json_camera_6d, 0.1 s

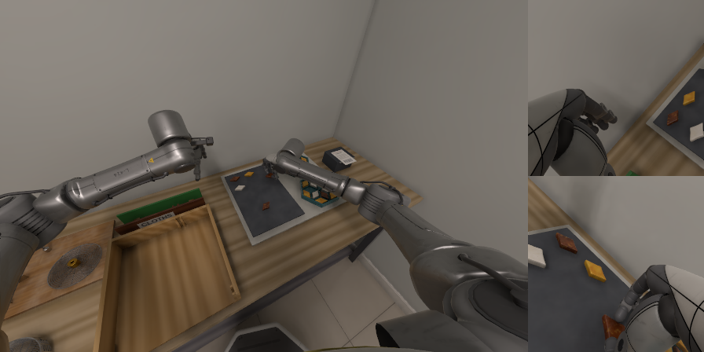R 32 -4 879, 0 72 70, -62 -54 56, 12, tips 16 31 122, 18 70 124, 7 47 75, -10 44 66. L -230 -38 643, 0 72 69, 18 68 -71, 104, tips 9 10 133, 25 -112 135, 6 -113 135, -11 -113 131. Camera 657, 0 -72 -69
{"right": {"position": [0.032, -0.004, 0.879], "rotation": [-0.782, 0.433, -0.448, -0.623, -0.544, 0.562], "gripper": 0.012, "thumb": [0.016, 0.031, 0.122], "index": [0.018, 0.070, 0.124], "middle": [0.007, 0.047, 0.075], "ring": [-0.010, 0.044, 0.066]}, "left": {"position": [-0.230, -0.038, 0.643], "rotation": [0.985, -0.120, 0.127, 0.175, 0.681, -0.711], "gripper": 0.104, "thumb": [0.009, 0.010, 0.133], "index": [0.025, -0.112, 0.135], "middle": [0.006, -0.113, 0.135], "ring": [-0.011, -0.113, 0.131]}}

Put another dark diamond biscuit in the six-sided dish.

{"right": {"position": [0.067, -0.002, 0.861], "rotation": [-0.809, 0.409, -0.423, -0.588, -0.561, 0.582], "gripper": 0.000, "thumb": [0.016, 0.035, 0.121], "index": [0.018, 0.066, 0.123], "middle": [0.007, 0.047, 0.074], "ring": [-0.010, 0.044, 0.066]}, "left": {"position": [-0.230, -0.038, 0.643], "rotation": [0.985, -0.120, 0.128, 0.175, 0.682, -0.710], "gripper": 0.104, "thumb": [0.009, 0.010, 0.133], "index": [0.025, -0.112, 0.135], "middle": [0.006, -0.113, 0.135], "ring": [-0.011, -0.113, 0.131]}}
